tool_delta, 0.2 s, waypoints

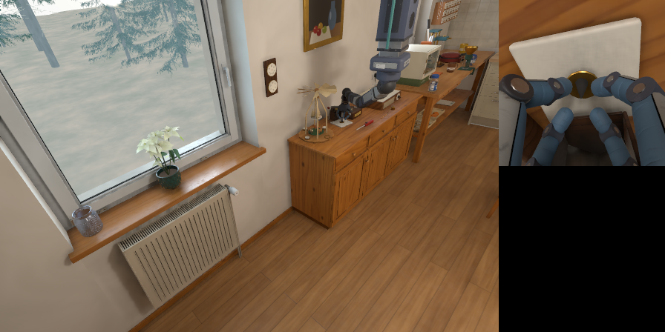R 711 1068 2265, -2 99 14, -89 -8 45, 32, tips 0 -24 146, 23 0 147, 0 23 146, -24 0 146. Base. Camera 1073, -7 55 84, 99 12 0

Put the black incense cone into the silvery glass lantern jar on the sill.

R500500518502504500498t500500501i498500500m500499501r502500500
